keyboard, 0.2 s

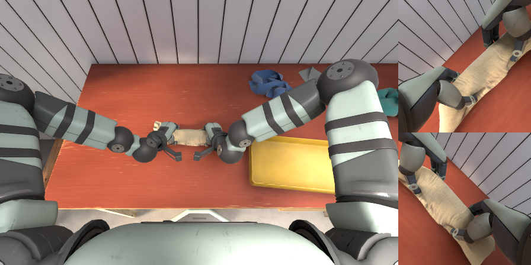R 26 640 317, -21 97 13, -11 -16 98, 25, tips 15 17 104, 17 55 105, 3 54 105, -11 51 102. L -85 641 321, 21 97 14, -16 18 -97, 23, tips 13 -19 105, 17 -55 105, 3 -55 105, -11 -54 102. Base. Head 0 62. Camera 1515, 0 88 47, 100 0 0

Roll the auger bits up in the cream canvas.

R> r1 x16 thumb 0 2 -1 index 0 -1 0 middle 0 -1 0 L> d1 r1 x15
